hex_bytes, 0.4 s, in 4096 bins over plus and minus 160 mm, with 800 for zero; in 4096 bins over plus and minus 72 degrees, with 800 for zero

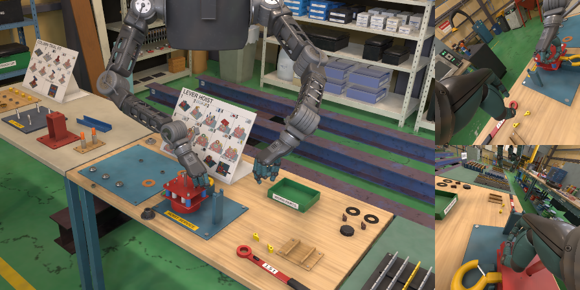R -32 861 1327, 24 97 10, 45 -2 -89, 5, tips 18 33 106, 18 61 108, 6 45 63, -10 43 56. L 168 732 1177, 0 100 1, 93 -1 37, 17, tips 15 -25 125, 15 -70 125, 6 -43 74, -10 -40 66. Base. Camera 947, 1 46 89, 100 -2 0

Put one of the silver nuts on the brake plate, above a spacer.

7F77FD7F788C7715ACDC17FB7A981B7F886080C800800800800800800800800800800800800D38800800800800800800800800800800800800800800800
